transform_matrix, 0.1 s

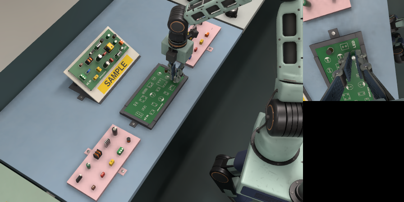R 422 -196 48, 0 -1 -100, -98 18 0, 12. Base. Camera 172 693 1158, 21 -55 -81, -93 -36 0
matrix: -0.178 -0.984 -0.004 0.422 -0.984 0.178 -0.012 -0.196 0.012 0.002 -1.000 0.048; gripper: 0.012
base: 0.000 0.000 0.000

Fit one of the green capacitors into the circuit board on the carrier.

matrix: -0.178 -0.984 -0.003 0.422 -0.984 0.178 -0.012 -0.196 0.012 0.001 -1.000 0.043; gripper: 0.007
